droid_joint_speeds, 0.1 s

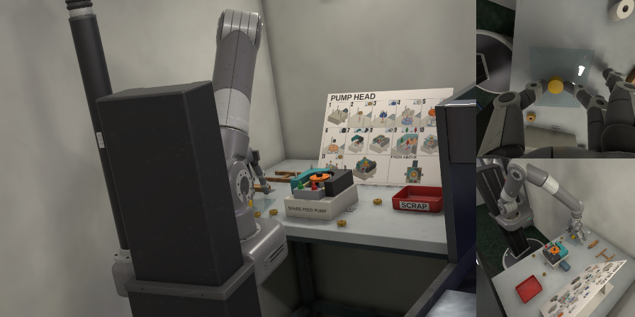R joints -1 36 30 101 -38 57 21, 563 226 29, 0 0 -100, 100 8 0, 26, tips 0 -26 175, 30 95 176, 0 23 178, -30 94 176. Torso joints 655. Camera -987 -661 597, 84 48 -24, 46 -87 -16

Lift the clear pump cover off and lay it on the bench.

[0.00, 0.00, 0.00, 0.00, 0.00, 0.00, 0.00, 0.92, 0.000, -0.203, 0.066, 0.000, 0.000, 0.000, 0.000, 0.274, 0.127, 0.000, 0.000, 0.000, 0.000]
